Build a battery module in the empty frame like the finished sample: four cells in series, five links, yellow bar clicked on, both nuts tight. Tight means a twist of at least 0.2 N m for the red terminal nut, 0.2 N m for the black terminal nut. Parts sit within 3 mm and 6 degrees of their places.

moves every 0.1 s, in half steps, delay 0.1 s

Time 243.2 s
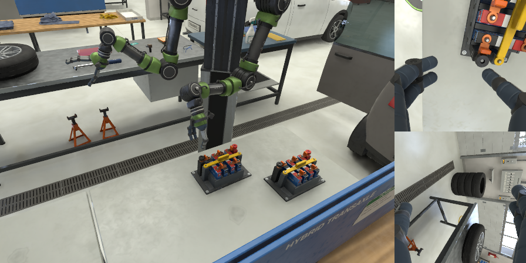C537 R356629545416547472455412485126t500425646i512574647m488574647e463636580 L503676478499600499554500416059t500538645i512462646m488462646e563632545

L485468537
hold
L500492506
hold
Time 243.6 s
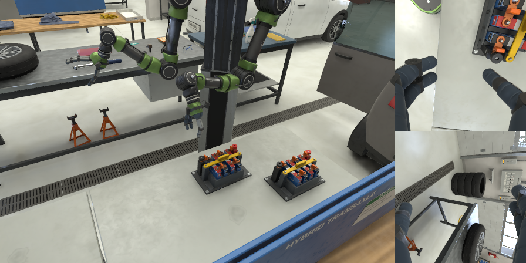C537 R356629545416547472455412485126t500425646i512574647m488574647e463636580 L500671484500600500554500416060t500539645i512462647m488462646e562632546

hold
hold
hold
hold
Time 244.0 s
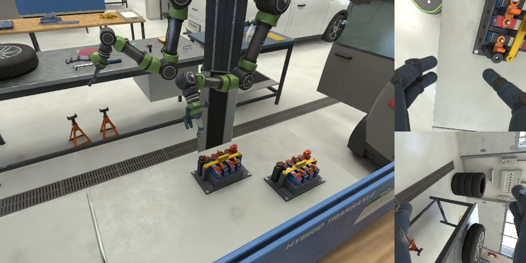C537 R356629545416547472455412485126t500425646i512574647m488574647e463636580 L500671484500600500554500416060t500539645i512462647m488462646e562632545

hold
hold
hold
hold
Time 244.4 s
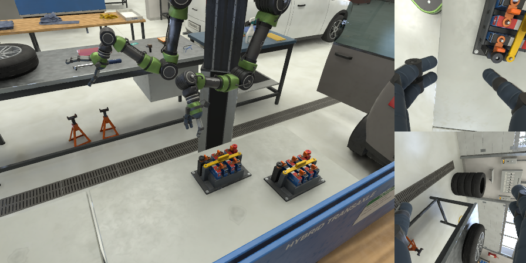C537 R356629545416547472455412485126t500425646i512574647m488574647e463636580 L500671484500600500554500416060t500539645i512462647m488462646e562632545

hold
hold
hold
hold
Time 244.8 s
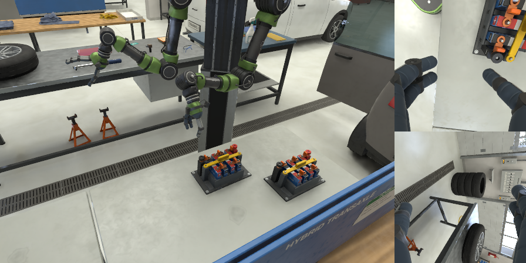C537 R356629545416547472455412485126t500425646i512574647m488574647e463636580 L500671484500600500554500416060t500539645i512462647m488462646e562632545

done
